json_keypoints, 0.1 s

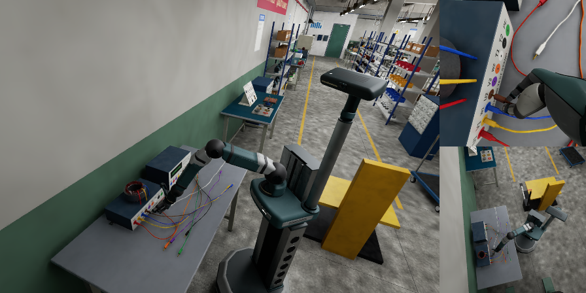R 673 -250 55, 87 9 -49, -40 -44 -80, 2, tips 15 31 124, 17 53 126, 6 43 74. Base. Camera 698 741 1108, -33 -79 -51, -94 34 8
{"arm": {"points": [568.9, -260.4, 113.0, 677.8, -244.6, 63.8, 668.8, -254.6, 45.8], "thumb": [14.9, 30.7, 124.2], "index": [16.6, 53.0, 126.1], "middle": [5.8, 43.3, 74.3]}, "base": [0.0, 0.0, 0.000]}

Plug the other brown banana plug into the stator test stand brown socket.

{"arm": {"points": [575.6, -265.3, 114.2, 684.2, -250.1, 64.3, 676.1, -259.1, 48.0], "thumb": [15.4, 35.7, 123.2], "index": [17.6, 46.0, 124.0], "middle": [5.7, 43.3, 74.4]}, "base": [0.1, 0.0, 0.000]}
